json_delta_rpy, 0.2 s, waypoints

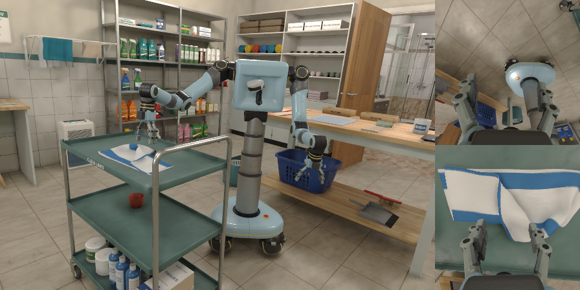R 555 -578 889, 10 -5 -99, -56 -82 -2, 79. L 450 242 693, -23 0 -97, 0 -100 0, 104. Camera 1790 -269 1233, -96 2 -27, 0 100 6

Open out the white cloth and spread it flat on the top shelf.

{"right": {"position": {"x": -1.0, "y": -2.2, "z": -18.5}, "rotation": {"roll": 1.4, "pitch": 1.8, "yaw": 5.7}, "grip": 0.72}, "left": {"position": {"x": -0.2, "y": 0.2, "z": 0.1}, "rotation": {"roll": 0.0, "pitch": -0.3, "yaw": 0.0}}}
